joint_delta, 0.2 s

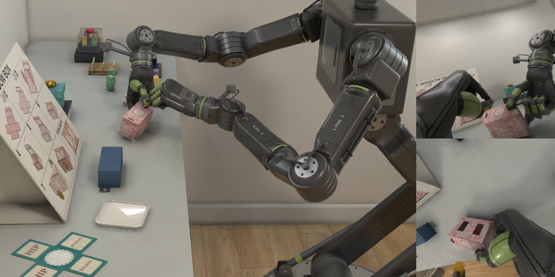R joints 64 14 -43 55 78 -90 96, 589 -23 876, -25 91 -32, 27 -25 -93, 32, tips 15 20 124, 15 89 125, 6 45 63, -10 43 56, -22 42 51. L joints 38 35 -57 112 -34 -39 96, 565 37 931, 72 -49 -49, -58 -3 -82, 0, tips 17 -43 124, 16 -53 125, 6 -45 63, -10 -43 56, -22 -42 51. Torso joints 342. Base. Camera 570 1713 1576, -8 -91 -41, -100 8 4

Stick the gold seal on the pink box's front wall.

R501500500500500498500485t501509498i500490500m500499500r500500500l500500501 L501491499487496510502500t502490496i501509496m500500500r500500500l501501501 B500500500
